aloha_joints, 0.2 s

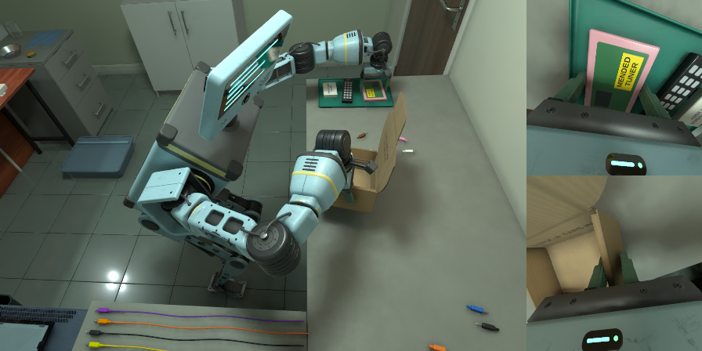R joints 145 31 -89 105 -89 93 79, 543 -113 124, 30 -3 -95, -8 -100 0, 23. L joints 129 50 -85 43 -94 96 -88, 629 550 20, 0 0 -100, -99 -15 0, 91. Torso joints 248. Base. Camera 478 -726 927, -19 62 -76, 98 19 -9
[2.257, 0.867, -1.491, 0.758, -1.638, 1.676, -1.533, 0.83, 2.528, 0.536, -1.547, 1.835, -1.562, 1.621, 1.380, 0.21, 0.248, 0.000, 0.000, 0.000]

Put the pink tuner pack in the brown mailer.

[2.257, 0.867, -1.490, 0.759, -1.638, 1.676, -1.533, 0.81, 2.493, 0.535, -1.578, 1.850, -1.636, 1.587, 1.387, 0.18, 0.248, 0.000, 0.000, 0.000]
